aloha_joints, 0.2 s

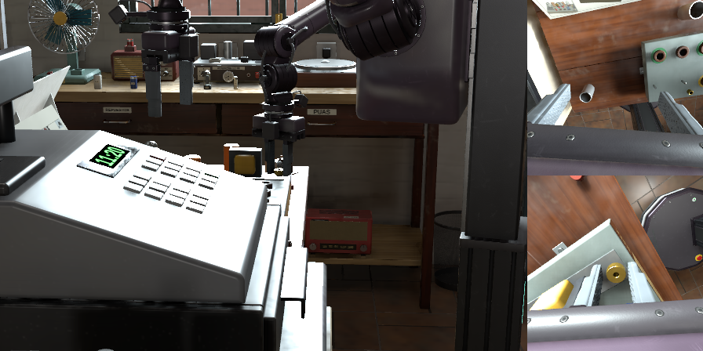R joints 101 59 -122 121 -68 -6 -107, 376 -248 80, -1 0 -100, -97 25 1, 31. L joints -21 137 34 122 -67 37 151, 409 250 313, 0 0 -100, -2 -100 0, 110. Torso joints 803. Base. Camera -175 1540 561, 30 -92 -26, -95 -31 0
[-0.367, 2.392, 0.587, 2.121, -1.166, 0.652, 2.639, 1.00, 1.761, 1.033, -2.129, 2.106, -1.180, -0.105, -1.869, 0.29, 0.803, 0.000, 0.000, 0.000]

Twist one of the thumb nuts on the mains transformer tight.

[-0.368, 2.392, 0.586, 2.121, -1.166, 0.652, 2.639, 1.00, 1.761, 1.032, -2.128, 2.105, -1.181, -0.104, -1.869, 0.09, 0.803, 0.000, 0.000, 0.000]
